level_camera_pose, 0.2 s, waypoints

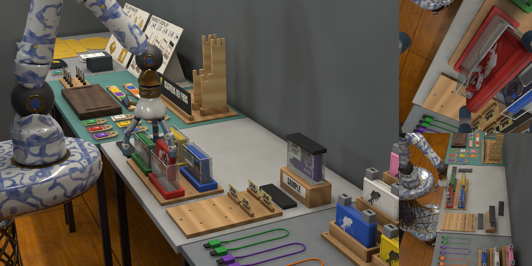R -159 636 1590, -4 100 -3, 92 5 40, 134, tips 0 -73 148, 65 37 148, -66 37 147. Base. Camera 780, -1 35 94, 100 4 0
R460659647496600497592505540134t500500500i500500500m500500500 B500500500

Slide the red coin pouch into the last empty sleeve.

R460662647496600497592505540131i498499501m502500501
